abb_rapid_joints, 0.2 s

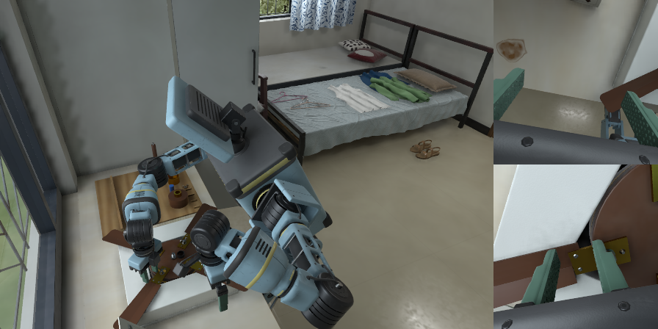R joints 111 -10 -85 69 81 -94 -53, 482 125 103, 0 -1 -100, -75 -66 1, 38. L joints 149 83 -87 124 -66 115 -134, 334 400 305, -1 0 -100, 0 -100 0, 110. Torso joints 394. Base. Camera 479 947 1089, -32 -75 -58, -92 39 0
T_ROB_R: MoveAbsJ [111.1,-9.7,-85.3,68.7,81.4,-93.6,-53.4], vmax, fine, tool0;
T_ROB_R: g_MoveTo 38.0;
T_ROB_L: MoveAbsJ [148.8,83.0,-87.1,123.9,-66.2,115.1,-133.6], vmax, fine, tool0;
T_ROB_L: g_MoveTo 110.0;
Set_torso [393.8];
Set_base [0.0,0.0,0.0];

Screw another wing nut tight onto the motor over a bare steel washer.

T_ROB_R: MoveAbsJ [111.6,-9.2,-84.6,69.3,81.6,-94.4,-53.4], vmax, fine, tool0;
T_ROB_R: g_MoveTo 28.0;
T_ROB_L: MoveAbsJ [148.7,83.0,-87.2,123.9,-66.2,115.1,-133.7], vmax, fine, tool0;
Set_base [-0.2,0.0,0.0];
